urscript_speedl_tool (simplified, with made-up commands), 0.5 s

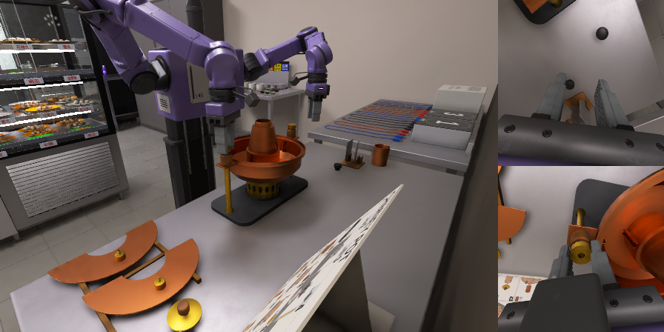R -66 236 645, 0 100 0, 39 0 92, 28. L 239 234 954, 0 100 0, -8 0 100, 40. Base. Camera 455, -1 41 91, 100 2 0

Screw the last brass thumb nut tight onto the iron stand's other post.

right: speedl(in_tool([0.001, 0.000, 0.000, 0.00, -0.01, 1.71]), a=5)
right: rq_move(208)
left: speedl(in_tool([0.000, 0.000, 0.000, 0.00, 0.00, 0.00]), a=5)
left: rq_move(146)
set_base([0.000, 0.000, 0.000])
